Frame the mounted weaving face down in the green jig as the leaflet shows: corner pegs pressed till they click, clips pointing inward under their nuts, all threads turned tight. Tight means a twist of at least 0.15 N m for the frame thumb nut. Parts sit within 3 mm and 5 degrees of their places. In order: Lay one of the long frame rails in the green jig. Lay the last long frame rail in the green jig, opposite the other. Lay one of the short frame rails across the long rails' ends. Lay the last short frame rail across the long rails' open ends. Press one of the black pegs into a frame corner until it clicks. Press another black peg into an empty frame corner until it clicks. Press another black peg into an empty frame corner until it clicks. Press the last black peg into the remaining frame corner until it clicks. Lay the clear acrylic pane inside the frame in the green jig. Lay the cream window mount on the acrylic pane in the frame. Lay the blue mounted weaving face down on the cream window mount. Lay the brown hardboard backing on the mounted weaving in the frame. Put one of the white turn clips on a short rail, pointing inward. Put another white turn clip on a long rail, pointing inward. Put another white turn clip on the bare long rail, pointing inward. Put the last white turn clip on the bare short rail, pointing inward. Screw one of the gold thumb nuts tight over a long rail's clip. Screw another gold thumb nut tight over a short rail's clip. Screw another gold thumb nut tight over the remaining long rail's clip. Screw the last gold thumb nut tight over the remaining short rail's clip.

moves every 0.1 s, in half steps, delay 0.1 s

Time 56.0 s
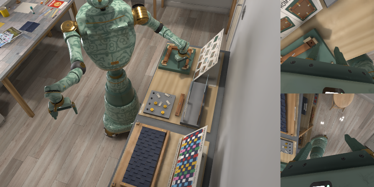C552 R370785432501600500403501474110e384756497 L557852579500600500408500461047e516797640

L487488374497538500500e555510414
L486488373497538500500e548510407
L486490373499538501500e539510398
L487490374500538500500e529508391
L486488373499538499500e517506387
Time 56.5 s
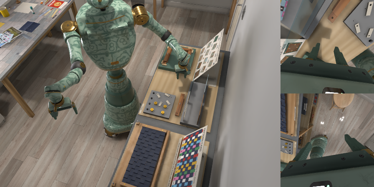C552 R370785432501600500403501474110e384756497 L553850547500600501400500494047e528800614

L484488371497538500500e507504383
L483490373497538500500e497500378
L483496376497538500500e488496381
L486510387497534500500e481492391
L488526412497526500500
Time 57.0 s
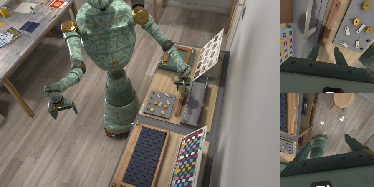C552 R370785432501600500403501474110e384756497 L550849515500600501404500527047e527799583

L493536453497514500500
L496534484
L499522499
L499508501499500499500
hold
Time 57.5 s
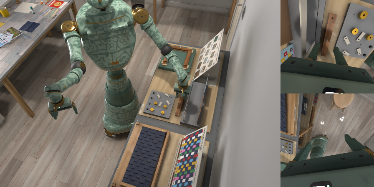C552 R370784432501600500403501474110e384756497 L549855509500600500406500533047e525798577

hold
hold
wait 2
L497512503499500496500
L496526504496498490500
L497546503
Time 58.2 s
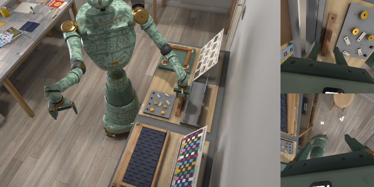C552 R370785432501600500403501474110e384756497 L549857509502600499406503533047e524800578

L499562501
L500570500499500499500
L499568501
L499556501
L497540500
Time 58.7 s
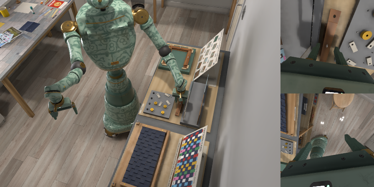C552 R370785432501600500403501474110e384756497 L548874509505600498405505532047e521801576

L500522500
hold
L500500500
L499500501500500500473
hold
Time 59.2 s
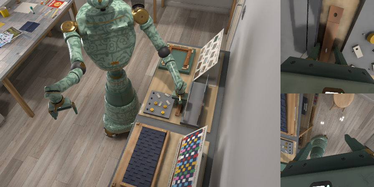C552 R370785432501600500403501474110e384756497 L548878509505600498406506532047e520801574

hold
hold
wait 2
L501480501
L501458501
L500428500
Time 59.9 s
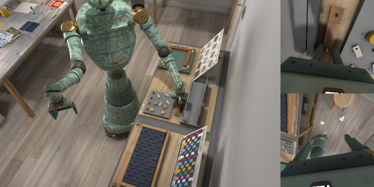C552 R370785432501600500403501474110e384756497 L548875509505600498406506532029e521801576

L499408501
L501396507501498501500
L503394517501492501500
L500408542501480501500
L500426571501468501500
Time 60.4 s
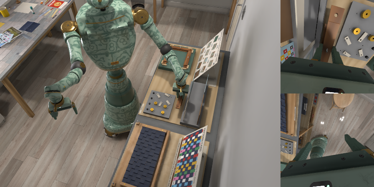C552 R370785432501600500403501474110e384756497 L548851511506600497404506528029e526800584

L500456599501456504500
L500484616501448504500e506506605
L499504626501444504500e496506615
L499512629501442504500e485502617
L499516629503442503500e476498615
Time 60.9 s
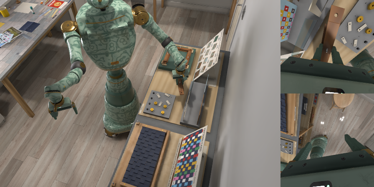C552 R370785432501600500403501474110e384756497 L548844539504600498401504486029e526802611

L499516629503442503500e465494612
L499518629503442503500e454494606
L499518629501440501500e442492601
L499516629501440501500e432490591
L499514629503442500500e425488581
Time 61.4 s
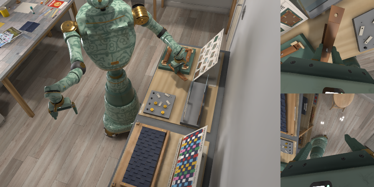C552 R370785432501600500403501474110e384756497 L548848571503600500421503439029e513800638

L499516632503442500500e421486574
L499518626503444500500e421488560
L499530612503448500500e425494541
L497542593503456500500e435500523
L499546558503474500500e456506504
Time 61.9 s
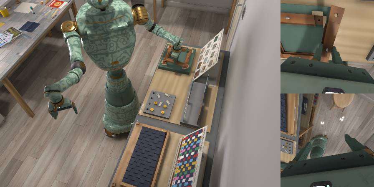C552 R370784432501600500403501474110e384756497 L548854603501600503460503409029e494798652

L500540523500490500500
L500524503
hold
hold
hold
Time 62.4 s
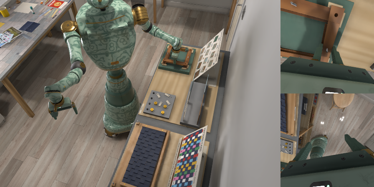C552 R370785432501600500403501474110e384756497 L548860608501600503467503406029e491799651

hold
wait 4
L501508501503500503500
L501516504506500506500
L500518503
L500514500
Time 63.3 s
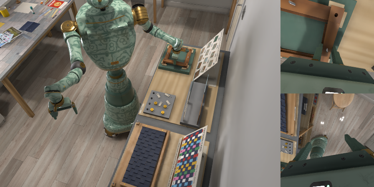C552 R370785432501600500403501474110e384756497 L548863608498600506467505406029e492800650

L501510499
L501506499
L501508501499500496500
L499510501497500492500
L499506499499500493500
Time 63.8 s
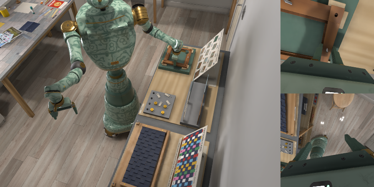C552 R370785432501600500403501474110e384756497 L548866608501600504467505406029e490800649

L496502496
L496504496501500504500
L499506499503500508500
hold
L503500497
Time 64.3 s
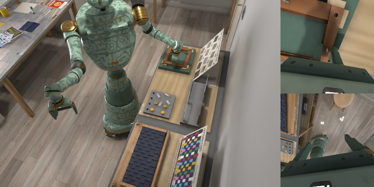C552 R370784432501600500403501474110e384756497 L548867608499600506467505406029e492801648

L501502499497500497500
L500504497497500494500
L500506500497500494500
L499506501499500496500
hold
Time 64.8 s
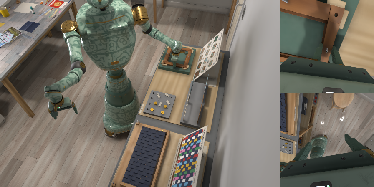C552 R370784432501600500403501474110e384756497 L548868608503600504467505406029e490801649

hold
hold
L499500501500500500515
hold
hold
hold
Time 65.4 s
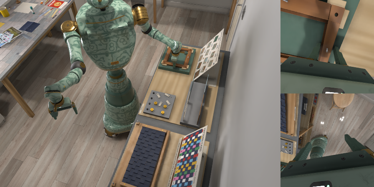C552 R370785432501600500403501474110e384756497 L548869608503600504467505406044e489801649

L501490501
L500472500
L493450490
L480432472
L463438444499500501497
L443464415e501522473
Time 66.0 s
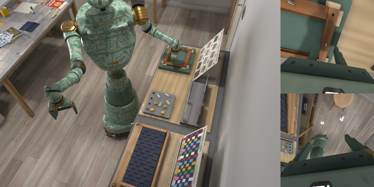C552 R370784432501600500403501474110e384756497 L545857604503600504467505406043e491800651

L432490398e496536453
L426498393497500503500e493540442
L426500393497500503496
L425502391497500503500
L426502393
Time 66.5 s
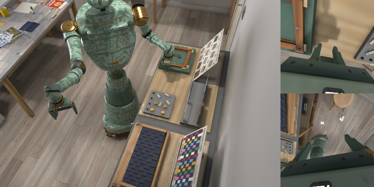C552 R370785432501600500403501474110e384756497 L527855577502600503467503406037e489810635

L425502391497500503500
L428500394497500503496
L426500393
L429506398497502500500
L435518407496502501500
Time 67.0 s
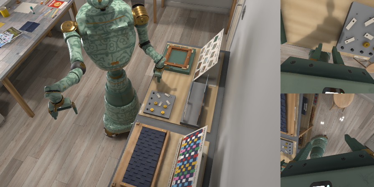C552 R370784432501600500403501474110e384756497 L508856549501600502467502405033e481817612

L450528431
L474536466
L493530490
L500516500
hold
